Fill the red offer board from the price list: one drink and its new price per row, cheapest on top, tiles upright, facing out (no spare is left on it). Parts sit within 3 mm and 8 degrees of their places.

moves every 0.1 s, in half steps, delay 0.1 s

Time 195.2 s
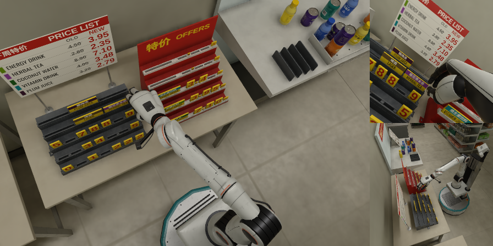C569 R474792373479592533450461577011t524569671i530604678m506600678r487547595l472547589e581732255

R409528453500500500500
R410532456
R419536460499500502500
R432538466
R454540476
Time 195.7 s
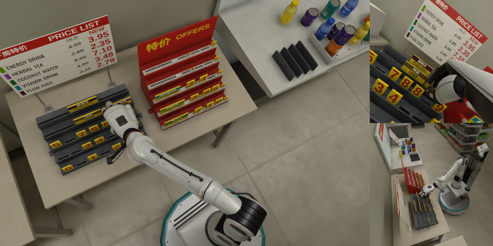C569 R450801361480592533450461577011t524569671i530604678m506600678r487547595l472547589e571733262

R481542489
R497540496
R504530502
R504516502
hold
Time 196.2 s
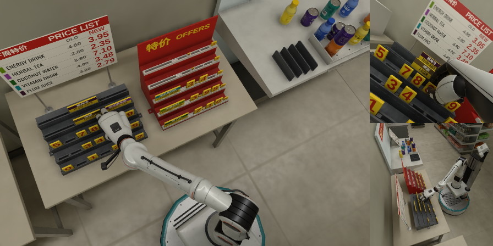C569 R445811359479592533450461577011t524569671i530604678m506600678r487547595l472547589e565734264

R503500499
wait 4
R504496502
hold
hold
hold
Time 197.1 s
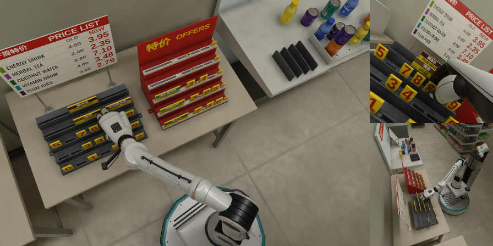C569 R445811359479592533450461577011t524569671i530604678m506600678r487547595l472547589e565734264

Rt501508497i501494501m499493502
hold
Rt501507497i501494501m499493501
Rt501504498i500494501m500493501
Rt501506496i500494500m500493501
Rt502508495i500494501m500493501
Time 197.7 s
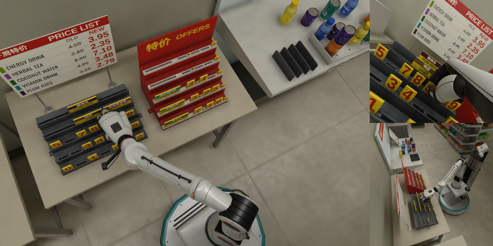C569 R445811359479592533450461577000t525575669i531597680m505594681r487547595l472547589e565734264

Rt502510493i500494500m501490498
Rt502511493i500492500m501491498
Rt502512493i499489498
hold
hold
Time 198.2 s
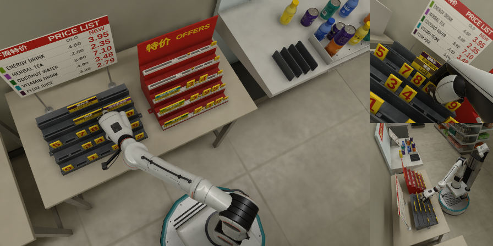C569 R445811359479592533450461577000t526576668i531595682m505592683r487547595l472547589e565734265

R503480499t499503500
R505460498t499504500
R509448500t499508498
R517448506t498509498
R537448515t498510497
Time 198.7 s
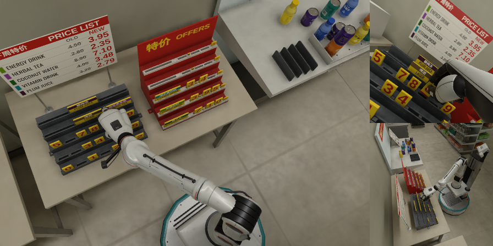C569 R446803359479592533450461577000t526575670i531595682m505591683r487547595l472547589e567734263

R560448524t497510496
R578448532
R589450535
R595454538500498500500
R596460541
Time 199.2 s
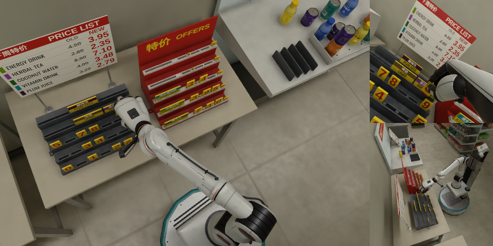C569 R465790367478592533450461577000t526577670i531597682m505592683r487547595l472547589e578732258

R599464542
R598468541499498497500
R599470544
R600472547
R600476547498498499500
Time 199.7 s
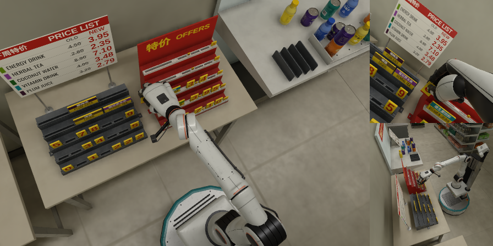C569 R491781379478592532448461576000t526577670i531597682m505592683r487547595l472547589e584733250

R601476548
R601478549
R596482549501498498500
R597486552
R601488554499498497500
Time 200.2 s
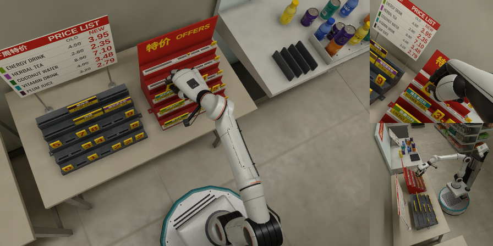C569 R518775392476592531446461575000t526577670i531597682m505592683r487547595l472547589e582733250

R601492554
R598496555
R596500554501500498500
R595504556501498498500
R590510553
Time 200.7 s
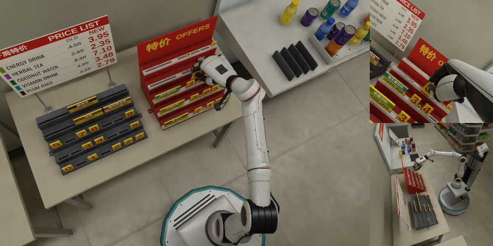C569 R544774407476593530445462574000t526577670i531597682m505592683r487547595l472547589e581733262

R584516551498500499500
R574522546
R559528539
R540534528501500498500
R522540519
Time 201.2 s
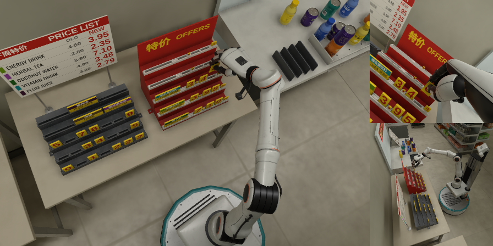C569 R564780420476593528444463574000t526577670i531597682m505592683r487547595l472547589e585735277

R505546509
R492546498
R489538495
R495526497
R499520497
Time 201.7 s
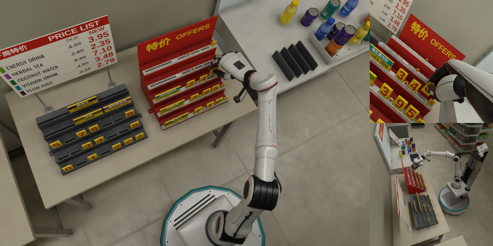C569 R565792421477593528444463574000t526577670i531597682m505592683r487547595l472547589e585736280

R501514498
R501508498
hold
hold
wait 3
R497498496
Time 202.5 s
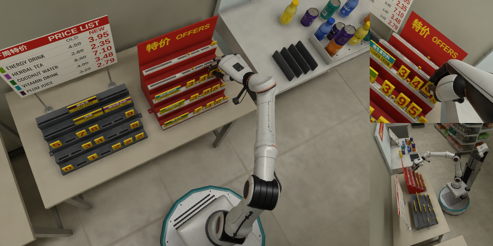C569 R565795421477593529444463574000t526577670i531597682m505592683r487547595l472547589e585736280

hold
hold
hold
R499500497499500497500
R499500497498500495500
